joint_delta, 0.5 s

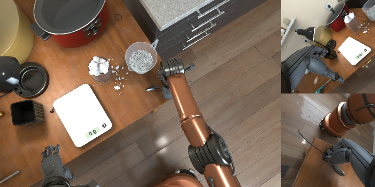R joints 5 89 -51 23 -145 -82 6, 609 -291 19, 38 -17 -91, -83 38 -41, 0, tips 11 34 104, 17 40 105, 3 42 105, -11 43 102. L joints -17 23 -10 104 -46 25 40, 548 146 306, 0 0 -100, -100 0 0, 81, tips 13 10 103, 18 -89 104, 3 -89 105, -11 -90 102. Torso joints 106. Camera 487 -66 1045, 16 -10 -98, -53 -85 1

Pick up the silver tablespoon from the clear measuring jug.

R519519488444470476343500t502506498i500497499m500500500r501500500
